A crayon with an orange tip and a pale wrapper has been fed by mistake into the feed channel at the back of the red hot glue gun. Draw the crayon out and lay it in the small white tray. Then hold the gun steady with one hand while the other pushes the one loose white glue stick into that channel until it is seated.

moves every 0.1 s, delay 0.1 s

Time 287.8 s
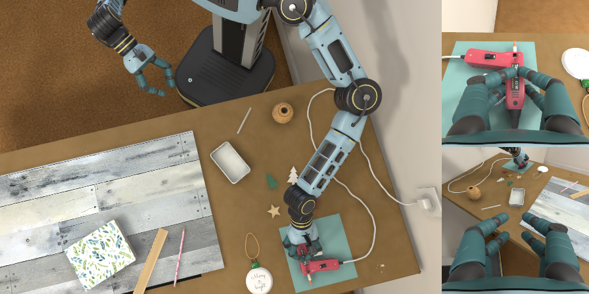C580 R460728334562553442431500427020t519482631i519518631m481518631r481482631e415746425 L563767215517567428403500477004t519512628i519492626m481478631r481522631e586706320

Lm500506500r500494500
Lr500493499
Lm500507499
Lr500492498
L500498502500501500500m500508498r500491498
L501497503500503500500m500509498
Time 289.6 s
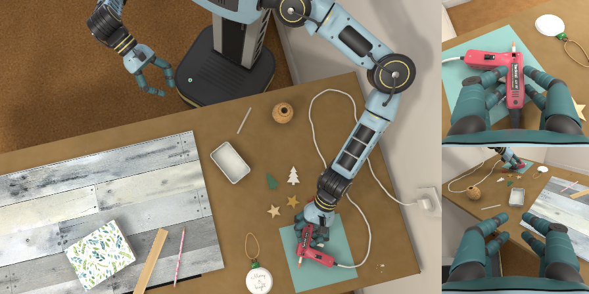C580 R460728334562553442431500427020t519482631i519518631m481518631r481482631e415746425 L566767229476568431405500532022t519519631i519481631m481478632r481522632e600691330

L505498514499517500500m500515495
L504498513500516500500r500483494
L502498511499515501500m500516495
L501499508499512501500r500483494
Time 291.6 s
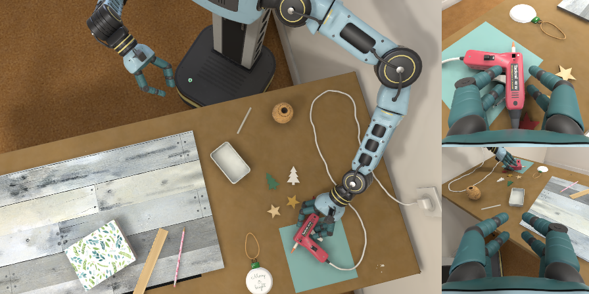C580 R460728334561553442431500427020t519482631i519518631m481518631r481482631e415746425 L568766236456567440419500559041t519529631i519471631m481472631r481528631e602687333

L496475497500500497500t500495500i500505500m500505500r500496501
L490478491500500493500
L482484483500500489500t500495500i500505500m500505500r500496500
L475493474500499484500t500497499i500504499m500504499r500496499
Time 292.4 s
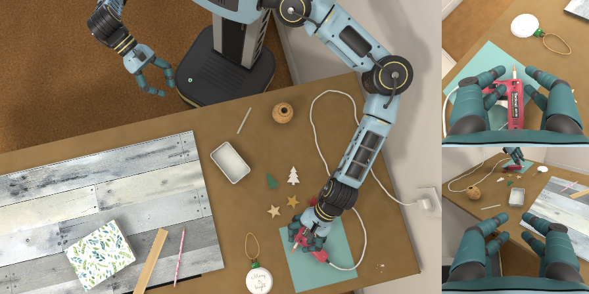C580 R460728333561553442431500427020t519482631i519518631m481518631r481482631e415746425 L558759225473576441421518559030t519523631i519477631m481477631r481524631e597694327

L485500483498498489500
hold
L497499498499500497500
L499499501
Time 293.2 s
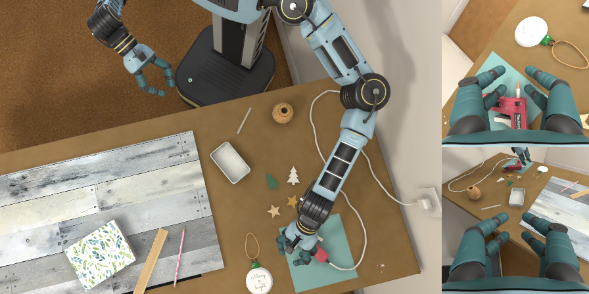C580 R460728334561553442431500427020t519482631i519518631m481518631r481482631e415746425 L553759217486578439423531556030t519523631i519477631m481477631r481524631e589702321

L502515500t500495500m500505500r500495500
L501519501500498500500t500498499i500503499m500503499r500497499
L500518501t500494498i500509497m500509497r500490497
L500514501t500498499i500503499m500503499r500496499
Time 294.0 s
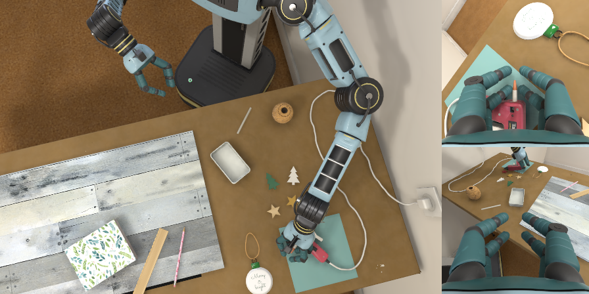C580 R460728334561553442431500427020t519482631i519518631m481518631r481482631e415746425 L553768217488578439422531554011t519514630i519487629m481488629r481513630e586705320

Lt500495500r500496501
Lt500494500i500505500m500505500
Lt500495500i500505500m500505500r500494500
Lt500495500i500505500m500505500r500494500
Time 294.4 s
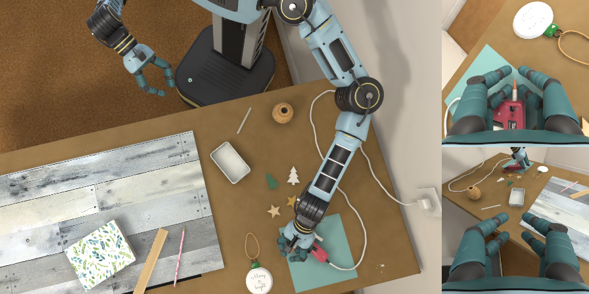C580 R460728334561553442431500427020t519482631i519518631m481518631r481482631e415746425 L554768217488578439422531554008t519511631i519487631m481488631r481511631e586705320

Lt500494500i500505500m500500499r500499500
Li500505500m500500499
Lt500498499i500503499m500506498r500494498
Lt500492495i500513493m500517493r500483492
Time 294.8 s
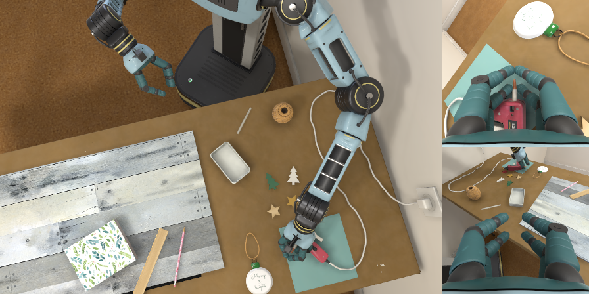C580 R460728334562553442431500427020t519482631i519518631m481518631r481482631e415746425 L554768217488578439422531554000t519506632i519492632m481488631r481510632e586705320

Lt500498498i500505497m500509497r500491497
Li500503498m500507498r500493497
hold
L499499500
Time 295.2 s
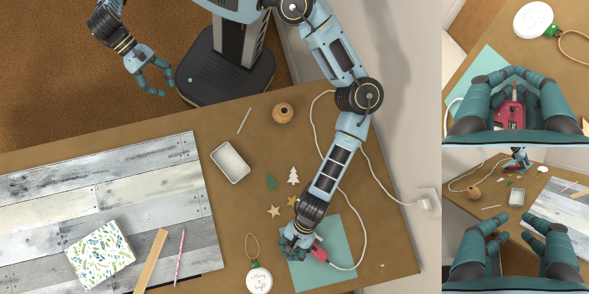C580 R460728334562553442431500427020t519482631i519518631m481518631r481482631e415746425 L554768217488578439422531554000t519506631i519493631m481489631r481509632e586705320

L497499498
L495499494
L491498489
L489499485
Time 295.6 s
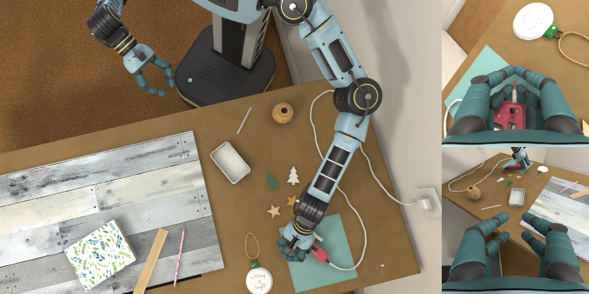C580 R460728334561553442431500427020t519482631i519518631m481518631r481482631e415746425 L553768216488578439422531554000t519506631i519492631m481489632r481509632e585706320

L487498483
L487499483
L487498483
L487498483t500499499
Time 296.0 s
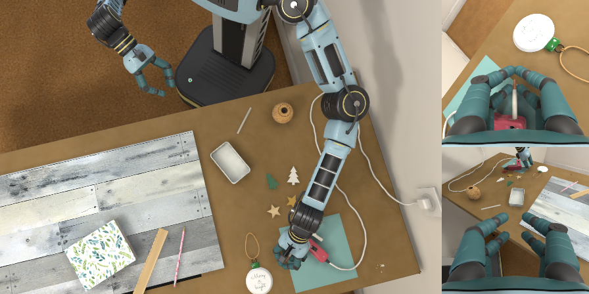C580 R460728333561553442431500427020t519482631i519518631m481518631r481482631e415746425 L549768210488578439422530554000t519506631i519492631m481489632r481509632e577708316

L488498486
L491499489
L495499494
hold
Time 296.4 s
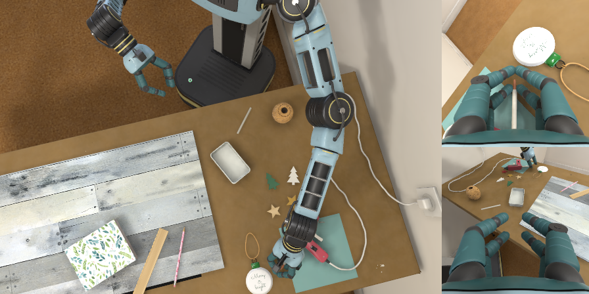C580 R460728333561553442431500427020t519482631i519518631m481518631r481482631e415746425 L545768204488578439422530554000t519506630i519493630m481489632r481509632e568709312

Lt500497499
hold
hold
L497493504500499500500
L494485506499497500500
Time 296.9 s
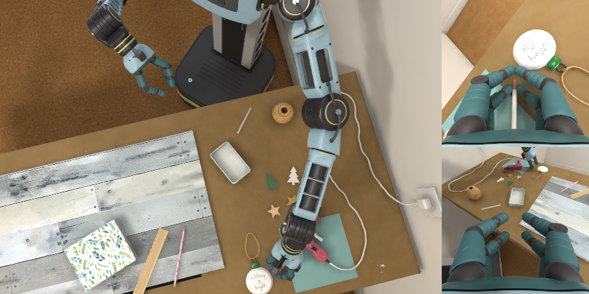C580 R460728334561553442431500427020t519482631i519518631m481518631r481482631e415746425 L545768203488578439422531554000t519506630i519493630m481489632r481509632e566709311

L489474510499495501500t500498499
L486466514499493502500
L482467521499490503500
L481473528499487504500
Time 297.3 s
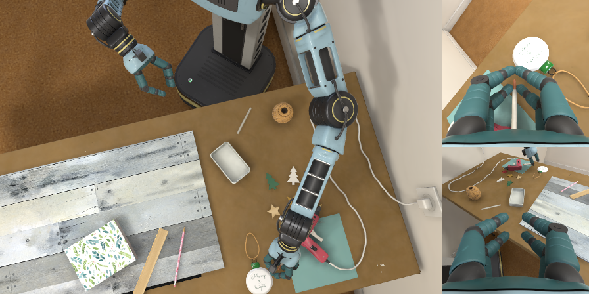C580 R460728334562553442431500427020t519482631i519518631m481518631r481482631e415746425 L542761206491577437419531550000t519506630i519493630m481489632r481509632e572707312

L481483537500483505500
L482492543500480506500
L483497546499478506500
L483500547499478506500
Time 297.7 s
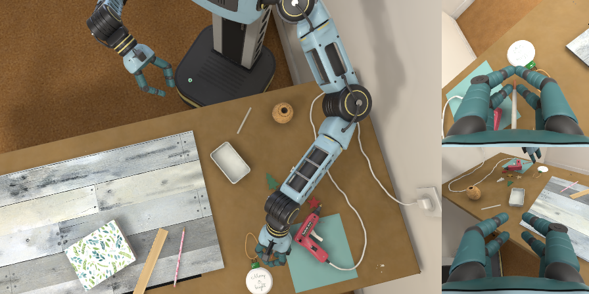C580 R460728334562553442431500427020t519482631i519518631m481518631r481482631e415746425 L535754217498576436410526534000t519506630i519493630m481489632r481509632e579705315

L482500547499477506500
L482500547500477506500
L482500547500477506500
L482500548500477505500t500499499
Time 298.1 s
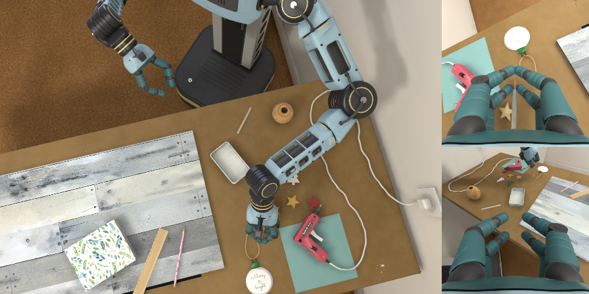C580 R460728334562553442431500427020t519482631i519518631m481518631r481482631e415746425 L530754232510576435402520508000t519506630i519493630m481489632r481509632e582706318

L482500548499477505500
L482500547499477506500
L483500547499477506500t500498500
L482500547500477506500e482509494
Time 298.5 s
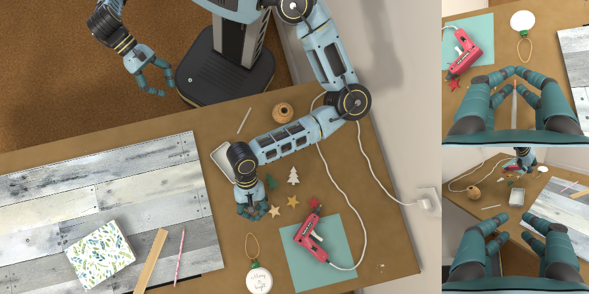C580 R460728334562553442431500427020t519482631i519518631m481518631r481482631e415746425 L524754248521576438402513482000t519506630i519493630m481489632r481509632e580709318

L482500547500477505500e480502490
L482499547500477505500e478500489
L483499546500478505500t500498499e477499489
L484500543500479505500e478502491
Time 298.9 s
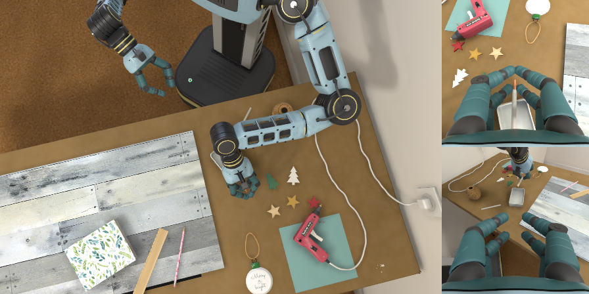C580 R460728334561553442431500427020t519482631i519518631m481518631r481482631e415746425 L518754264531577444410505457000t519506631i519493630m481489632r481509632e574711315

L487500535500483504500e480502493
L490500526500487503500e484500494
hold
L498499507
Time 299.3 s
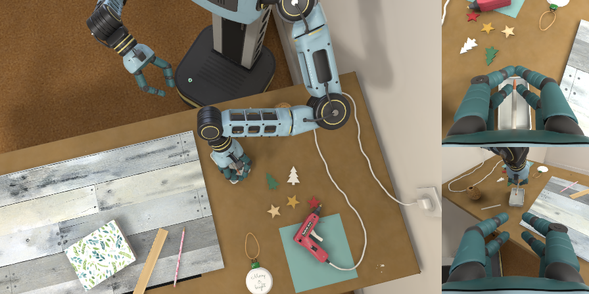C580 R460728334562553442431500427020t519482631i519518631m481518631r481482631e415746425 L513754277538578451421500439000t519506630i519493630m481489632r481509632e568712313

hold
hold
hold
L500506501501500501500e500497499
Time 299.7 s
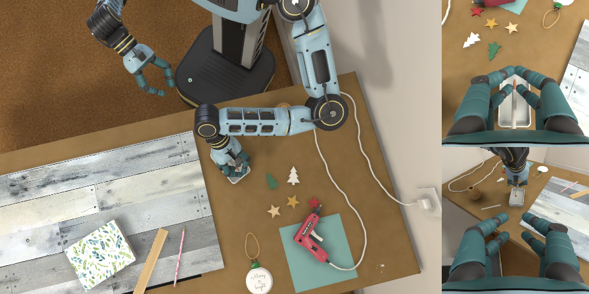C580 R460728334562553442431500427020t519482631i519518631m481518631r481482631e415746425 L513754278539579452423500437000t519506630i519493630m481489632r481509632e567711312

L501513501502500502500e502494498
L501520502503500502500e503493498
L502524502503501502500e503495499
L501524502503501502500e501496499
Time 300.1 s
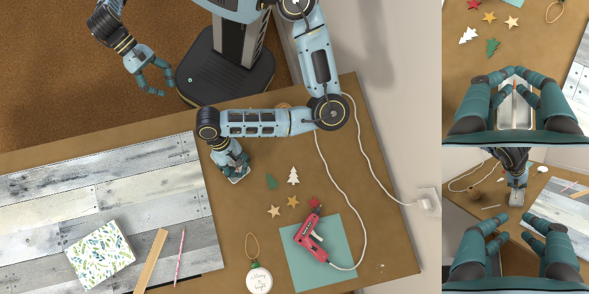C580 R460728334562553442431500427020t519482631i519518631m481518631r481482631e415746425 L513759279538580454423500437000t519506630i519493630m481489632r481509632e568710312

L501522502e500495498
L500517501e498497498
L500513501
L500508501t500501500i500500499m500505498r500496498
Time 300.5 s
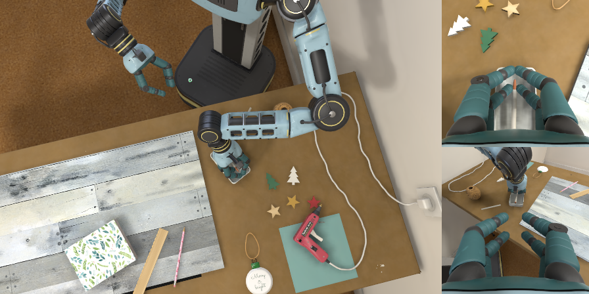C580 R460728334561553442431500427020t519482631i519518631m481518631r481482631e415746425 L513767279536582456422501437000t519506630i519493630m481489632r481509632e568708311

Lt500505501i500496501m500501499r500501499
Lt500507500i500494500m500498499r500504499
Li500495501r500505500
Lm500497500r500504500
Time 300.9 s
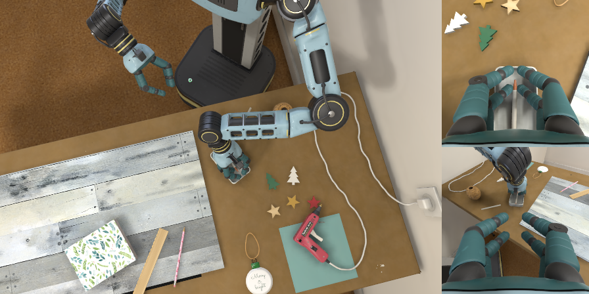C580 R460728334562553442431500427020t519482631i519518631m481518631r481482631e415746425 L513768279536582456422500437006t519511631i519489631m481488631r481511631e568709311

Lr500504500
hold
Lm500497501r500504501
Lt500500501
hold
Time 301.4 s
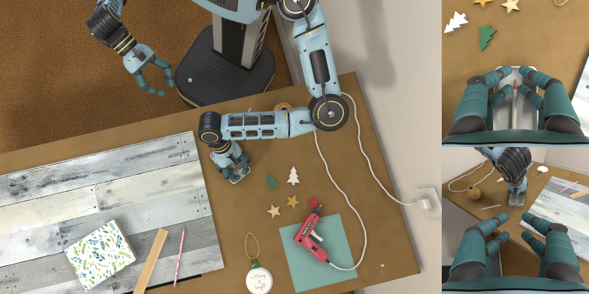C580 R460728334562553442431500427020t519482631i519518631m481518631r481482631e415746425 L513768279536582456422500437010t519513630i519487631m481487631r481514630e568709311

Lr500502501
R500499501
R500494501e500495500 L500495501r500501501e499495500
R500486501e500486500 L500486501e499486500
R500477501e500478500 L500476501m500499500e499478500
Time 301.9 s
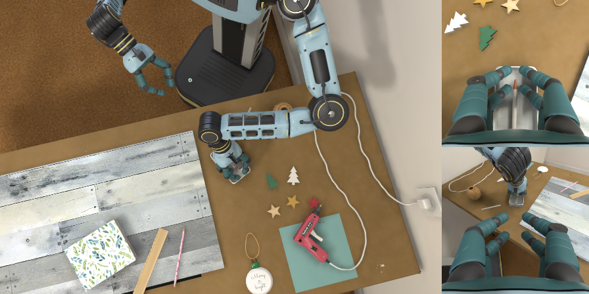C580 R460727334562553442431500427020t519482631i519518631m481518631r481482631e415746425 L513767279536582456422501437010t519513631i519487631m481486631r481515631e568708311

R500471502e500473499 L500471501m500501500r500499500e500473500
R500471502e500472499 L500471501e500472500
R500475501e500474501 L500475501r500498500e499474500
R500484500e500482502 L500484501e499483500
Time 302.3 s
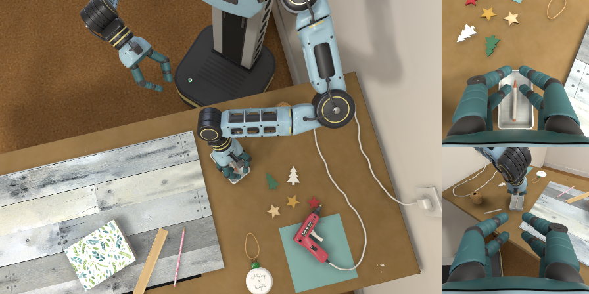C580 R460718334562553442431500427020t519482631i519518631m481518631r481482631e415738424 L513758279536582456422500437010t519513631i519487631m481486631r481515632e568700311

R500493501
hold
hold
hold
Lt500505501i500495501m500496501r500504501
